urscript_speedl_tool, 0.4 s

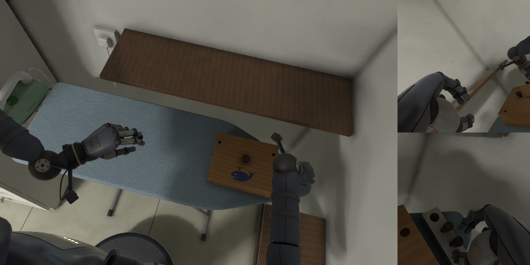R 390 888 307, 0 100 0, 98 0 21, 36, tips 15 22 124, 24 72 126, 7 72 125, -10 40 66, -21 40 59. L -132 685 318, 66 67 34, -59 74 -31, 24, tips 15 -27 124, 23 -67 125, 7 -66 125, -10 -40 66, -21 -39 60. Base. Camera 1833, 6 88 47, 100 -7 0

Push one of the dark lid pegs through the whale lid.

speedl(in_tool([0.000, 0.001, 0.022, 0.00, 0.00, 0.00]), a=5) # right
rq_move(160) # right
set_thumb([0.000, 0.000, 0.000]) # right
set_index([0.000, 0.000, 0.000]) # right
set_middle([0.000, 0.000, 0.000]) # right
set_ring([0.000, 0.000, 0.000]) # right
set_little([0.000, 0.000, 0.000]) # right
speedl(in_tool([0.000, 0.000, 0.000, 0.00, 0.00, 0.00]), a=5) # left
rq_move(191) # left
set_thumb([0.000, 0.000, 0.000]) # left
set_index([0.000, 0.000, 0.000]) # left
set_middle([0.000, 0.000, 0.000]) # left
set_ring([0.000, 0.000, 0.000]) # left
set_little([0.000, 0.000, 0.000]) # left
set_base([0.000, 0.000, 0.000])
